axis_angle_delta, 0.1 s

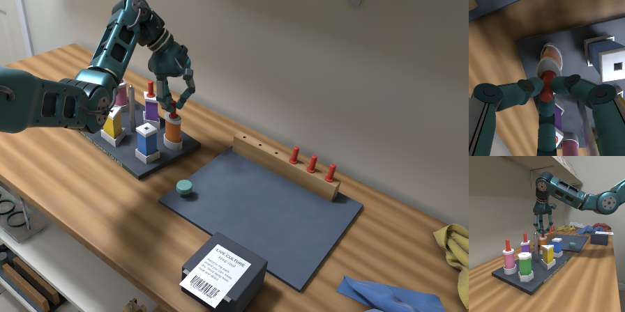R 623 139 143, 6 -8 -100, -64 76 -10, 9, tips 0 -13 152, 12 7 152, -11 6 152. Base. Camera -79 -485 711, 68 41 -61, 58 -81 10

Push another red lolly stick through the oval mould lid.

position: 0.0 0.0 -0.1; rotation: -0.26 0.96 -0.01 0.2; gripper: 1.2; thumb: 0.0 -0.2 0.0; index: 0.1 0.1 0.0; middle: -0.1 0.1 0.0
base: 0.0 0.0 0.0
